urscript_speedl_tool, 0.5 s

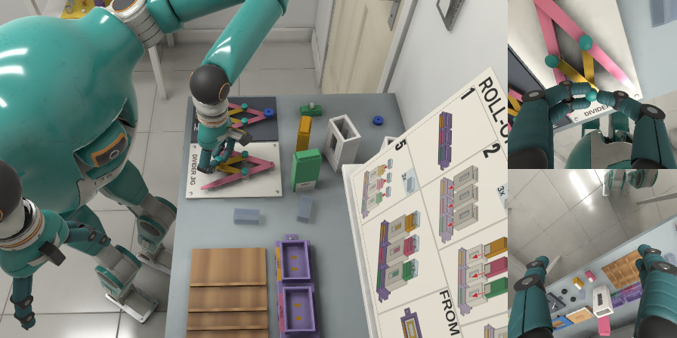R -283 613 244, 0 100 0, 49 0 87, 126, tips 0 -75 146, 12 74 147, -12 74 147. L -85 784 579, -1 100 0, -47 -1 -88, 6, tips 0 14 129, 12 -10 131, -12 -9 131. Base. Camera 823, 0 81 58, 100 1 0

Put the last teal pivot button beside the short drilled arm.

speedl(in_tool([0.000, 0.000, 0.000, 0.00, 0.00, 0.00]), a=5) # right
rq_move(0) # right
set_thumb([0.000, 0.000, 0.000]) # right
set_index([0.000, 0.000, 0.000]) # right
set_middle([0.000, 0.000, 0.000]) # right
speedl(in_tool([-0.004, -0.005, 0.010, 0.10, 0.00, 0.00]), a=5) # left
rq_move(255) # left
set_thumb([0.000, 0.000, 0.000]) # left
set_index([0.000, 0.000, 0.000]) # left
set_middle([0.000, 0.000, 0.000]) # left
set_base([0.000, 0.000, 0.000])
